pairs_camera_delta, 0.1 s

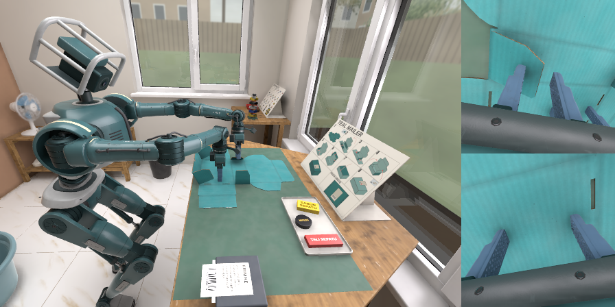R -53 98 1001, -3 90 44, 9 44 -89, 79. L 39 13 1095, 0 98 20, 9 20 -98, 33. Base. Camera 1329, 3 -90 -44

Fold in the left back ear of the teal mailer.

R: position x=-1 y=+14 z=+6 rotation rx=-0.6 ry=-0.5 rz=+0.3 grip=+1 | L: position x=+14 y=-23 z=+25 rotation rx=+9.1 ry=+1.4 rz=-3.7 grip=-12 | base forward=+0 left=+0 turn_left=+0.0
